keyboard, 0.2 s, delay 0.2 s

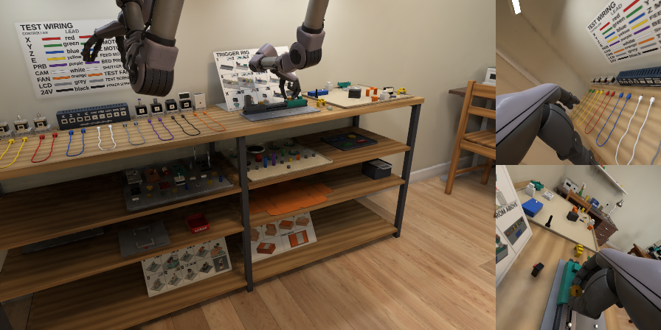R 178 323 1546, -1 100 1, 100 0 7, 19, tips 15 30 124, 22 63 125, 5 64 125, -12 43 55, -28 40 51. L -462 96 1127, -25 97 -4, 97 25 -7, 96, tips 15 12 123, 26 -105 124, 5 -106 125, -16 -106 122, -40 -102 103. Base. Camera 1236, -2 39 92, 100 5 0

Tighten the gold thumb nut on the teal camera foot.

R> r2 q6 z2 thumb -1 -5 1 index 0 1 0 middle 0 3 1
